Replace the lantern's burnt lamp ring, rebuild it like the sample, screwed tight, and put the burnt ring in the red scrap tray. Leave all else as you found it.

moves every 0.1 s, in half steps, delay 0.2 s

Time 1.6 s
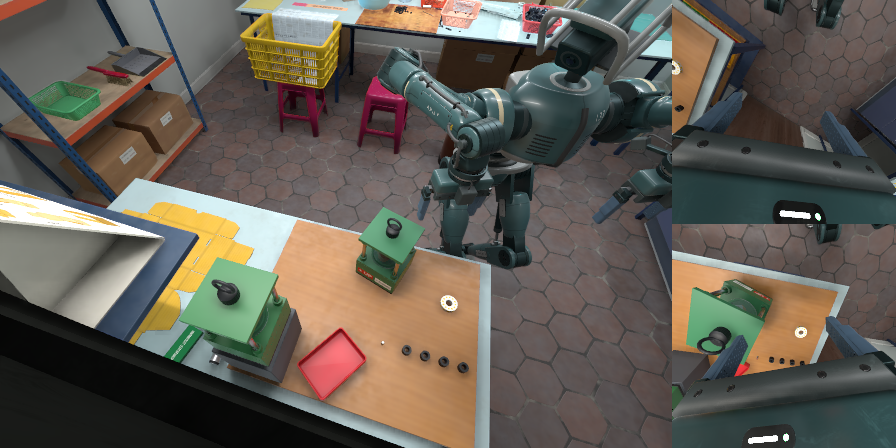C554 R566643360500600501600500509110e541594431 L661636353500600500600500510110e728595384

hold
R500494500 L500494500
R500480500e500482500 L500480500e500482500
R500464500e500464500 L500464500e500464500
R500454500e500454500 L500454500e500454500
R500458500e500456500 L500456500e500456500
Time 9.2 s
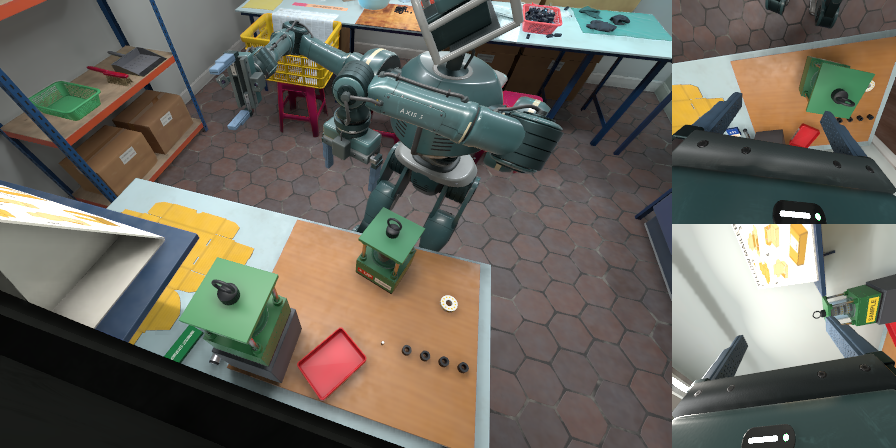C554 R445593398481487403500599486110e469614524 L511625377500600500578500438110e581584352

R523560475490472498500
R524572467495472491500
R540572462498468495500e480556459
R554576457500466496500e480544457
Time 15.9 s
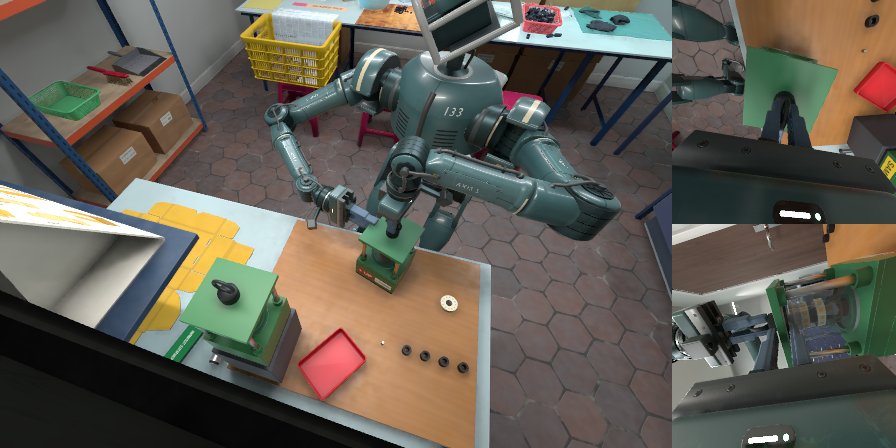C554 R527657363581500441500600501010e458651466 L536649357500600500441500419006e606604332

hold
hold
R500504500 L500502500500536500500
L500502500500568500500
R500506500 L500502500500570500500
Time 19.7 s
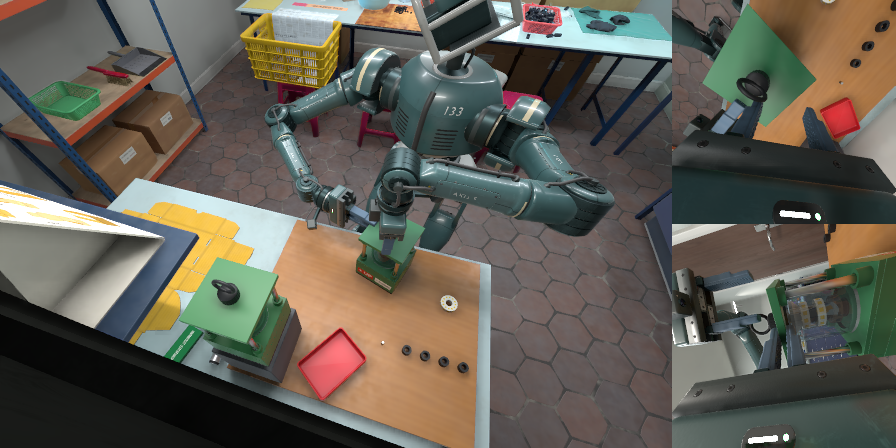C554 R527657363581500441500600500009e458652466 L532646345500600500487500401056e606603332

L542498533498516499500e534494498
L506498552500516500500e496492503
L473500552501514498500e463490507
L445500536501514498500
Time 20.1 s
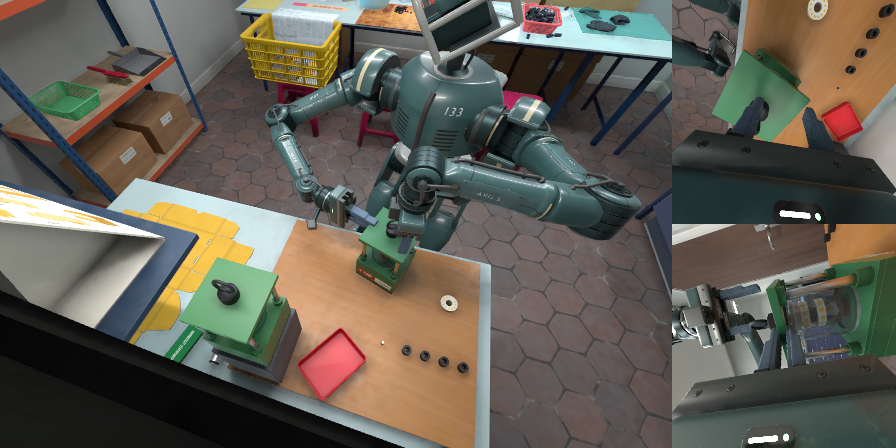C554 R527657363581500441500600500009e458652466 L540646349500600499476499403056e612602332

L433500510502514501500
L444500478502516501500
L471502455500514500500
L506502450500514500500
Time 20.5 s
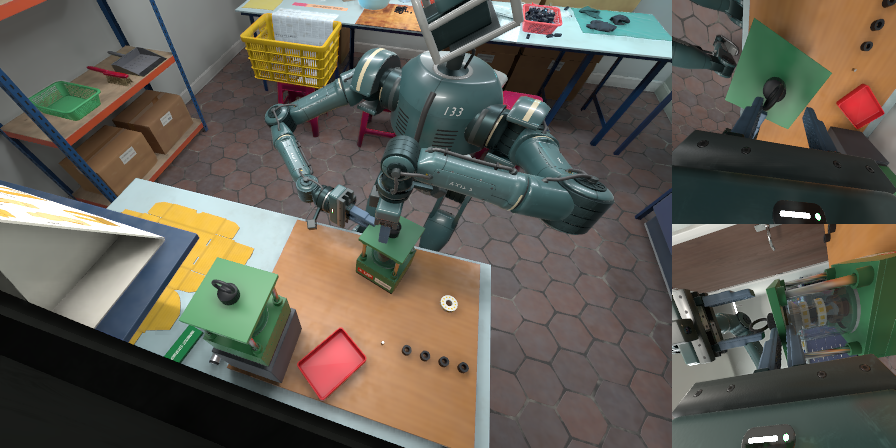C554 R527657363581500441500600500009e458652466 L529646352500600500465501406056e601602334

L537500455499514502500
L554500479499514502500
L554500508500514500500
L530500539501516498500e522492500
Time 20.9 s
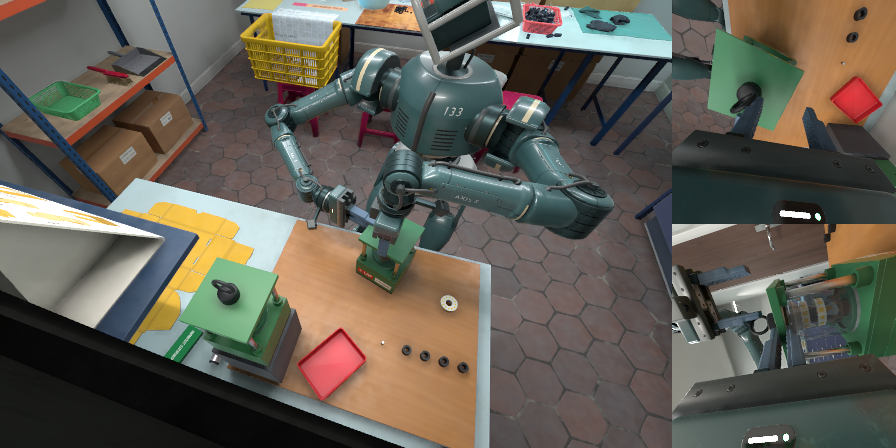C554 R527657363581500441500600500009e458652466 L534646344499600500456500410056e607604332

L500498555501516498500
L468498553500516500500
L444500538500514500500
L438500508500514500500
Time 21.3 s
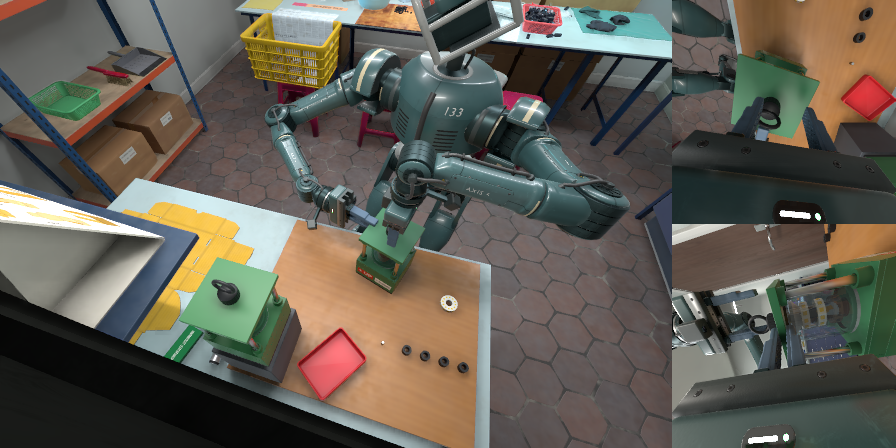C554 R527657363581500441500600500009e458652466 L535646353500600500446500416056e607603332

L449502478500514500500
L479502455502514501500
L511500445500514500500
L540500457500514500500
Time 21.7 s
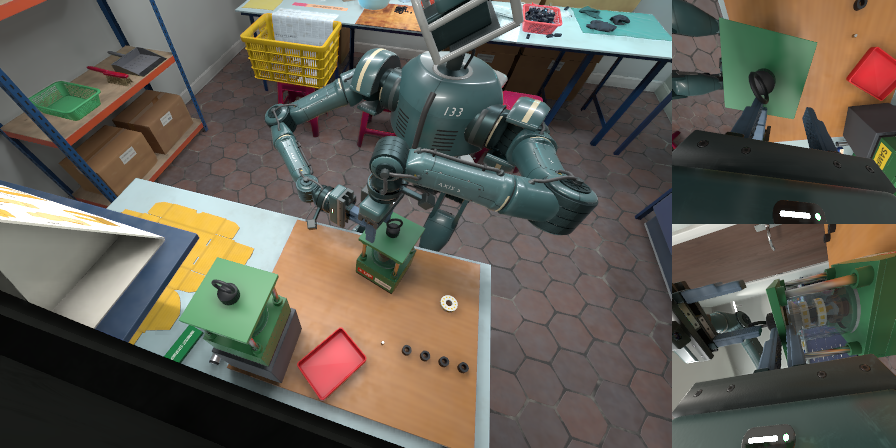C554 R527657363581500441500600500009e458652466 L526646351500600500437501422056e598604334

L554500479500516500500e555502486
L549500514500516500500e544496492
L528498544500514500500
L494500559500514500500
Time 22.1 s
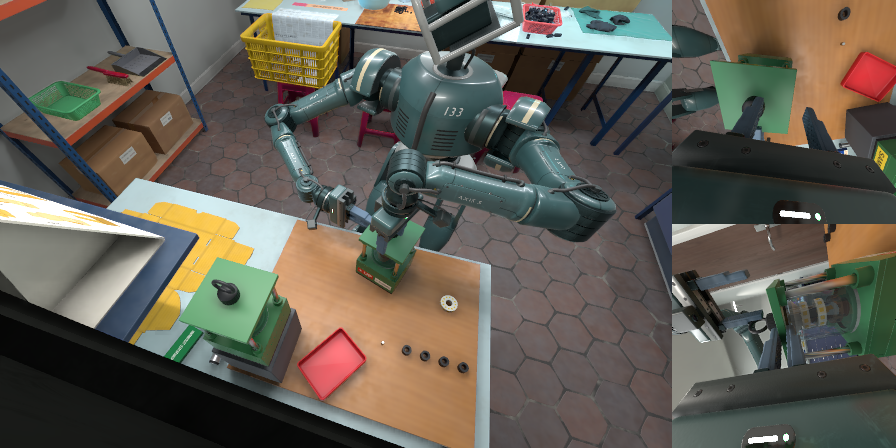C554 R527657363581500441500600500009e458652466 L535646347500600500429500430055e607604332

L464500556500516500500
L445500536500516500500
L441500507500514500500
L458500471500514500500
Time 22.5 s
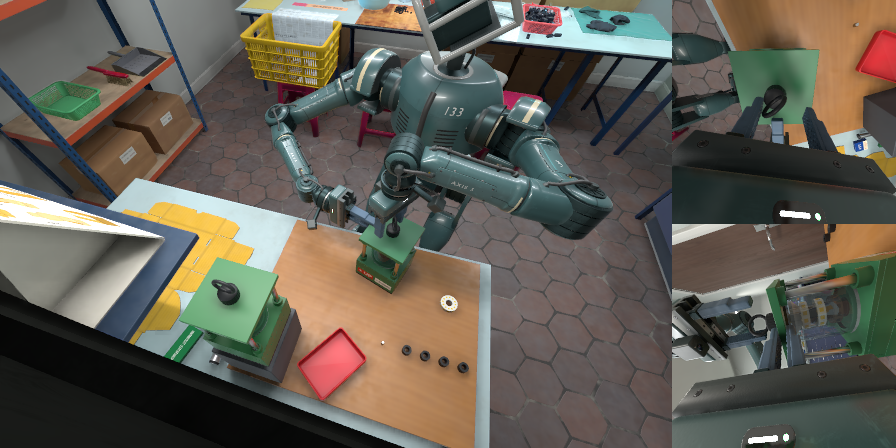C554 R527657363581500441500600500009e458652466 L530646357500600500421500438056e600604334

L485502448500514500500
L517502446500514500500e528502491
L540500457500514500500
L550498488500514500500
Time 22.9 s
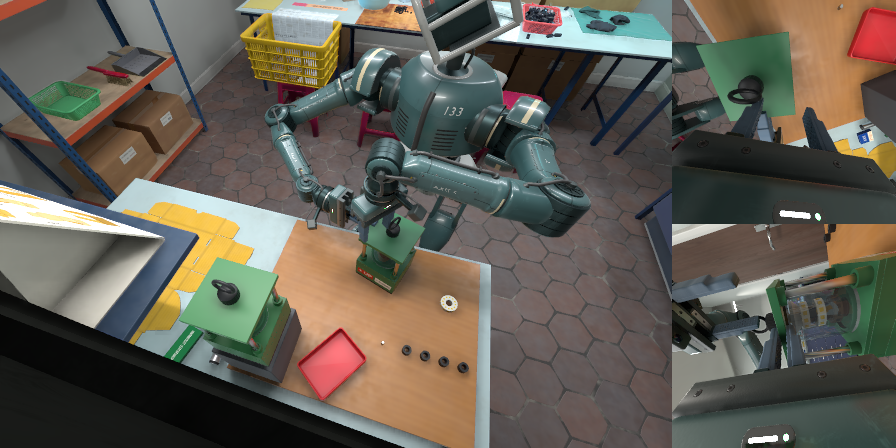C554 R527657363581500441501600500009e458652466 L526646349500600500415500447056e598605334

L544500523500516500500
R498506499 L522500551500516500500
L494500564500516500500
L464500556500514500500
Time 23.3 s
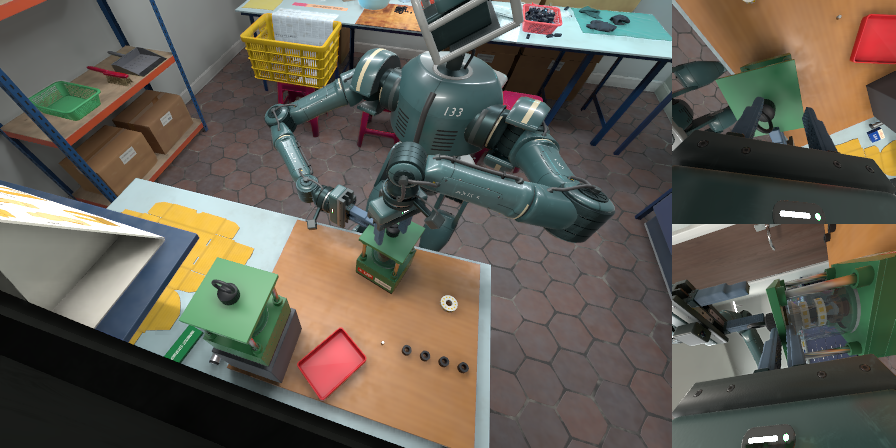C554 R527657363581500441500600500009e458652466 L534646352500600500410500456056e605605332

L448500535500514500500
L448500497503514499500e456496514
L461500466502514501500
L490500447500514500500
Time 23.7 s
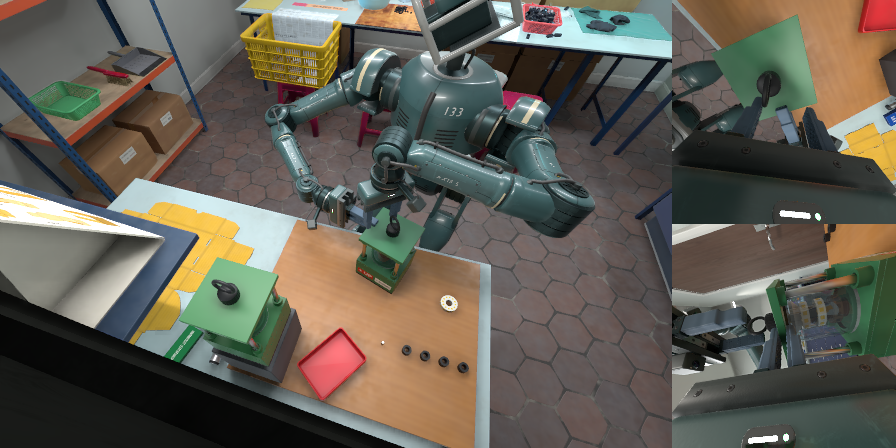C554 R527657363581500441500600500009e458652466 L526646359500600500406500467056e595604335

L520502443500516500500
L541500464500516500500
L551500495500514500500
L539500534500514500500
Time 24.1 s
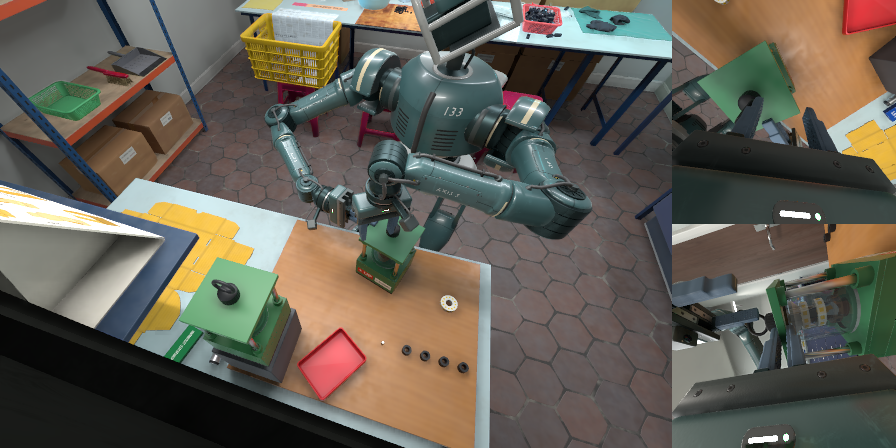C554 R527657363581500441500600500009e458652466 L528645349500600500403500477056e599606333

L519500558500514500500e506492501
L489500561e476488509
L473500547e464490511
L503500508e500500500
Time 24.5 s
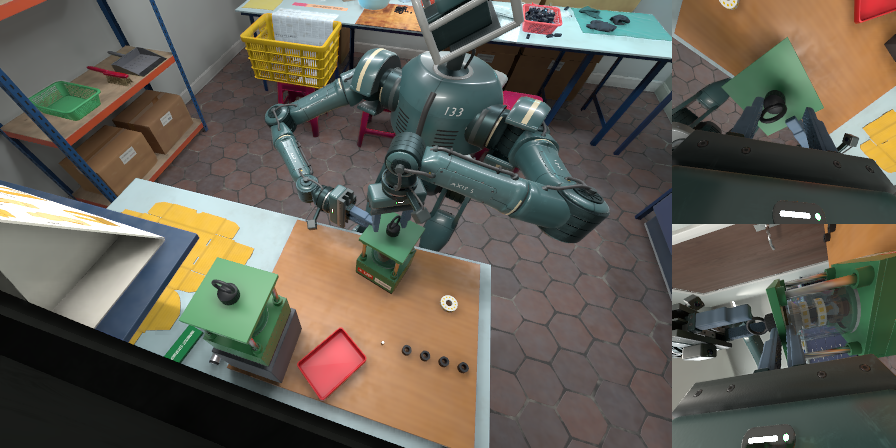C554 R527657363581500441500600500009e458652466 L532645359500600500401500486056e601605333

L541500471e545504488
L541500469
L517500488500502500500
L500500500500502500500
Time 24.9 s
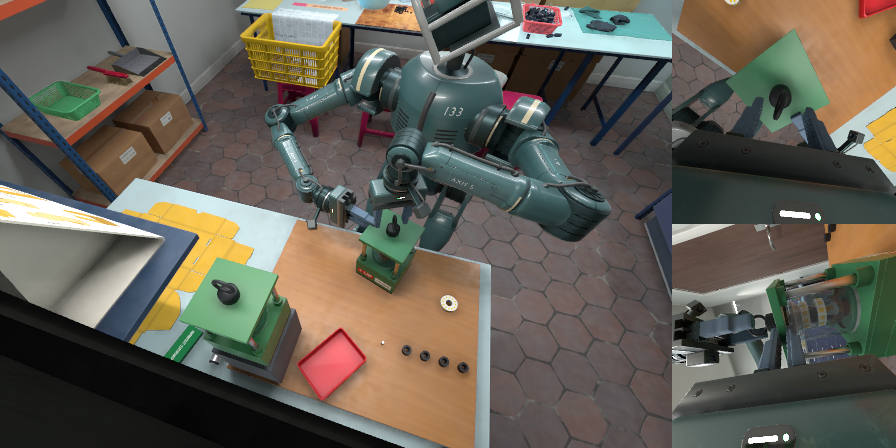C554 R528657362581500441500600500009e458652466 L537645357500600500401500486056e606605332

hold
L500502500
L498514499
L498524499
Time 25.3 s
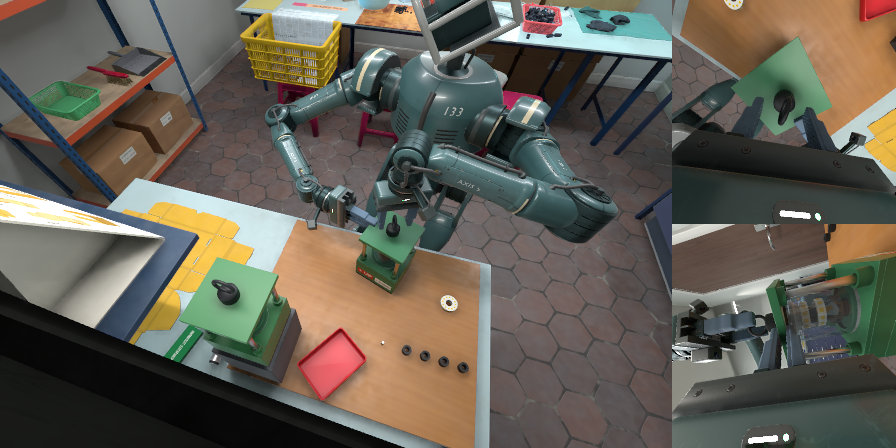C554 R527657363581500441500600500009e458652466 L537645357500600500401500487056e606605332

L501528498
L501524498500500500464
L498516499
L498508499
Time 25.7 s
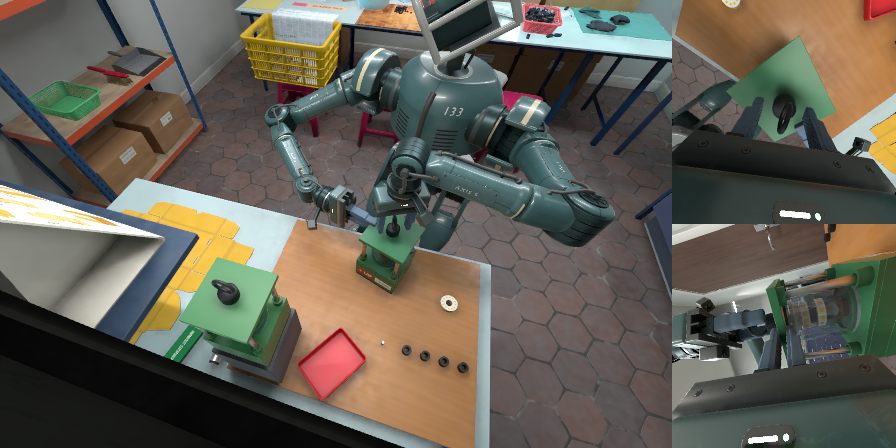C554 R527657363581500441500600500009e458652466 L537651357500600500401500487054e606608331

hold
hold
L500500500
hold
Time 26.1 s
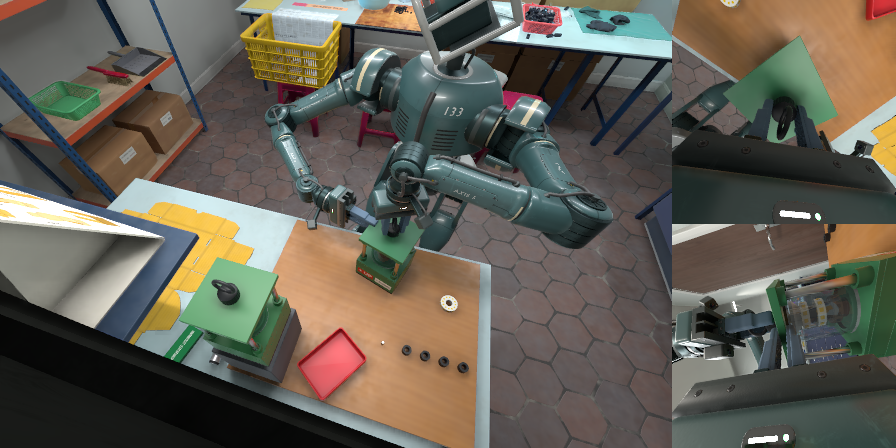C554 R527657363581500441500600500009e458652466 L536652357500600500401500487031e606608331

hold
hold
L500494500
L500490500
L500492500
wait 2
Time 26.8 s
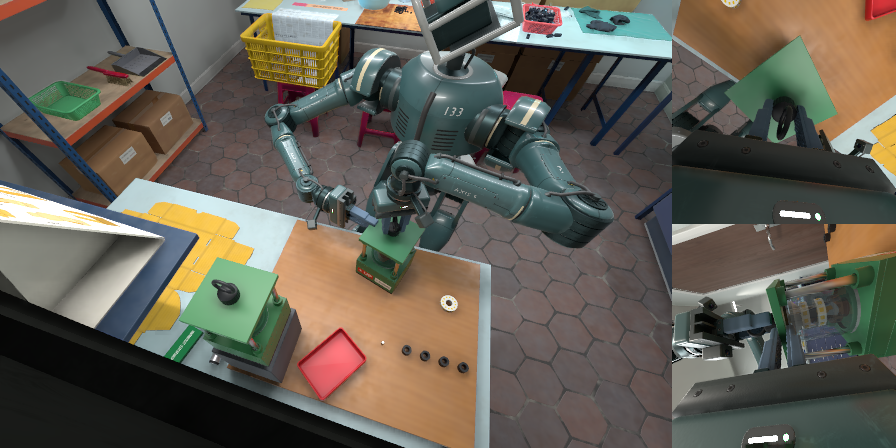C554 R527657363581500441500600500009e458652466 L537650357500600500401500487031e606608331

L498500499
L498498499
L500486500
L501474498
L503476495500504500500
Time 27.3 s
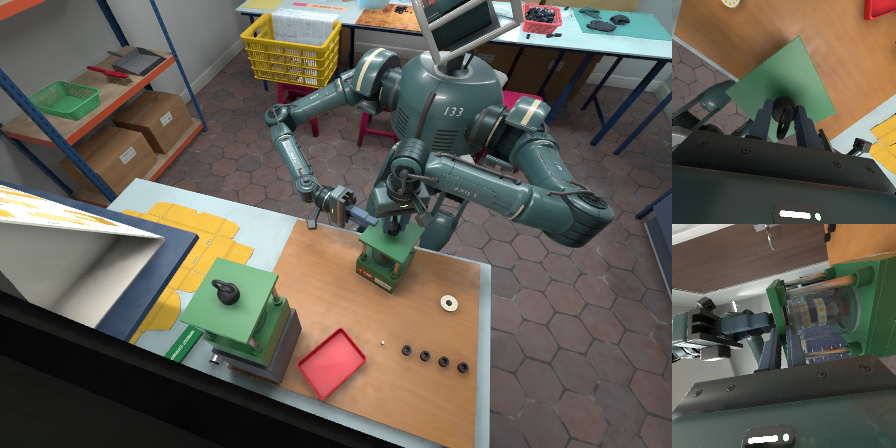C554 R527657363581500441500600500009e458652466 L537649357500600500401500487031e606607331

L506488487500512500500
L514492480500522500500
L518494471500530500500
L523496466500534500500
